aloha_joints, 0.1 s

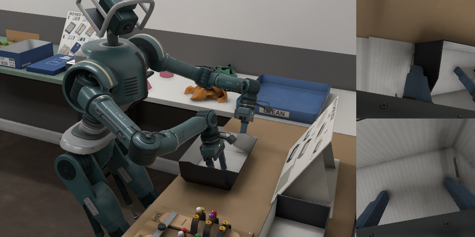R joints 67 26 -81 101 -126 87 74, 475 -68 16, 28 0 -96, -1 -100 0, 99. L joints 56 41 -54 91 -97 85 41, 500 157 56, 1 -42 -91, 0 -91 42, 0. Torso joints 347. Base. Camera 841 -1483 853, -32 86 -40, 93 36 2
[0.975, 0.709, -0.946, 1.582, -1.692, 1.478, 0.712, 0.00, 1.162, 0.460, -1.421, 1.770, -2.204, 1.525, 1.285, 0.90, 0.347, 0.000, 0.000, 0.000]

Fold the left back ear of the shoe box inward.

[0.983, 0.660, -0.967, 1.598, -1.714, 1.475, 0.774, 0.00, 1.139, 0.452, -1.442, 1.736, -2.218, 1.498, 1.275, 0.91, 0.346, 0.000, 0.000, 0.000]
